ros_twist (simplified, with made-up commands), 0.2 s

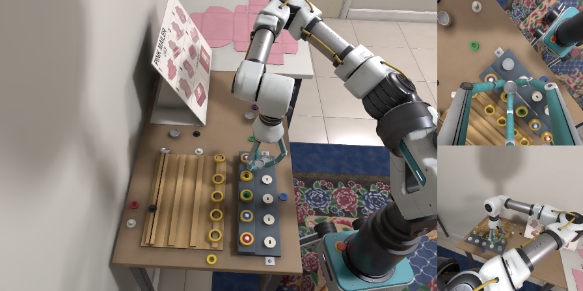R 436 -176 69, 2 -3 -100, -14 99 -3, 27, tips 0 -19 199, 18 10 199, -18 10 199. Camera 651 394 907, -10 -61 -79, -99 14 2

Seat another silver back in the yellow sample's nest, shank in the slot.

twist: {linear: {x: -0.041, y: 0.056, z: -0.047}, angular: {x: 0.00, y: 0.00, z: 0.00}}
gripper: {position: 0.012}
thumb: {thumb_x: 0.000, thumb_y: 0.000, thumb_z: 0.000}
index: {index_x: 0.000, index_y: 0.000, index_z: 0.000}
middle: {middle_x: 0.000, middle_y: 0.000, middle_z: 0.000}
